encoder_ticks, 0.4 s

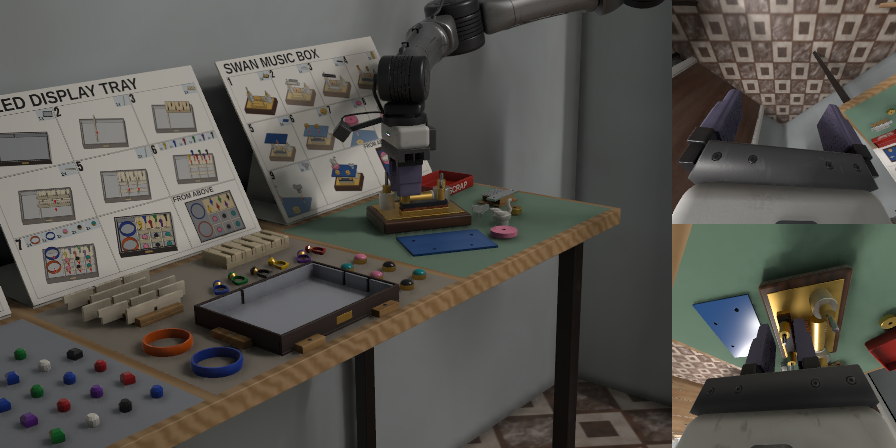R joints 46 73 -51 69 81 -82 61, 465 -656 74, 0 0 -100, -93 -36 0, 26. L joints 88 10 -82 91 88 -97 81, 497 -48 232, 0 0 -100, 0 -100 0, 94. Torso joints 368. Base. Camera 1998 -544 479, -95 -14 -29, -14 99 -3
2571,2878,1464,2835,2965,1114,2745,26,3047,2157,1110,3080,3048,942,2967,94,368,0,0,2048

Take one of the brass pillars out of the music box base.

2557,2870,1462,2824,2963,1133,2741,26,3047,2157,1110,3080,3048,942,2967,94,368,0,0,2048
